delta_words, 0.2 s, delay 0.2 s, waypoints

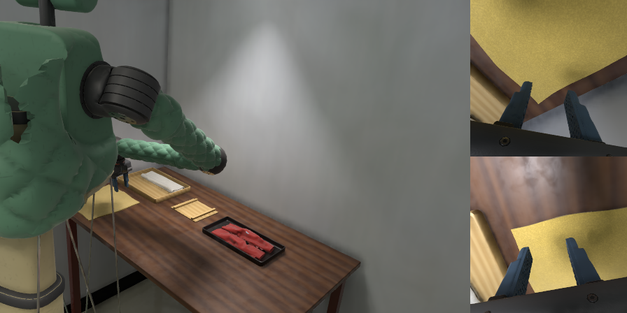R -453 839 1700, 10 99 11, -66 15 -74, 45. L -593 839 1826, 7 99 14, -100 6 1, 43. Base. Camera 957, 3 35 94, 100 -9 0

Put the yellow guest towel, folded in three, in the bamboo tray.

R left 25 down 5 near 15 tipaway 0 L left 20 down 5 near 15 tipnear 3 ccw 15 B500500500
